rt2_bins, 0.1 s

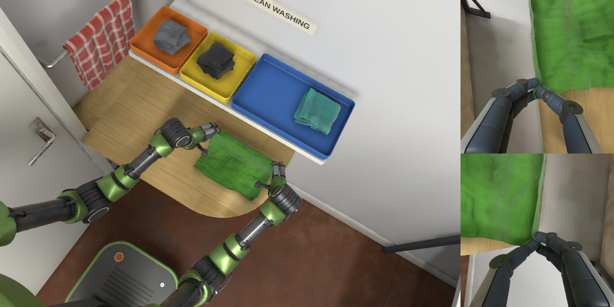R 736 -308 163, 81 36 -47, 42 19 88, 0, tips 0 -5 145, 12 4 147, -12 3 147. L 736 -43 165, 79 -38 -47, -43 20 -88, 0, tips 0 4 146, 12 -5 147, -12 -5 148. Base. Camera 246 -245 1284, 37 9 -93, 50 -86 11

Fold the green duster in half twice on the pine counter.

0 134 128 124 126 129 128 255 128 128 128 128 128 128 128 128 128 134 128 124 129 131 128 255 128 128 128 128 128 128 128 128 128 128 128 128
